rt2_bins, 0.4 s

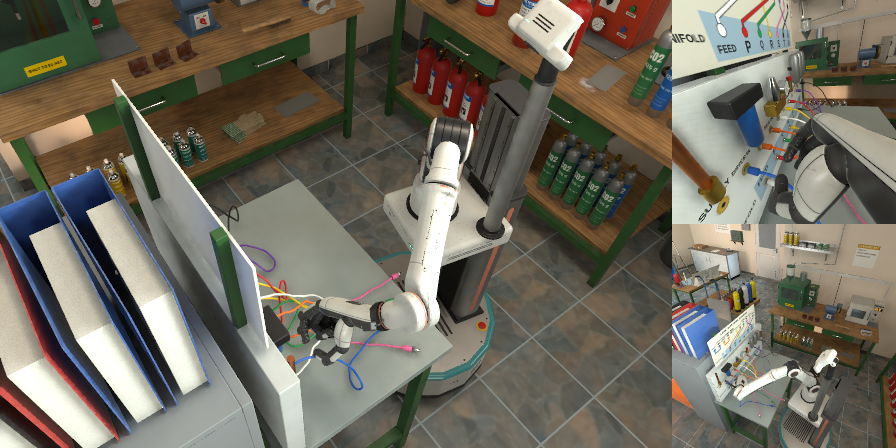R 639 389 230, 65 16 -74, 24 -97 0, 11, tips 25 43 154, 25 90 157, 9 61 105, -14 57 94, -30 56 84. Base. Camera 831 952 1409, -26 -58 -77, -92 39 1

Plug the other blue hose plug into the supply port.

0 95 120 134 113 134 175 234 128 128 128 128 128 128 128 128 128 128 128 128 128 128 128 128 128 128
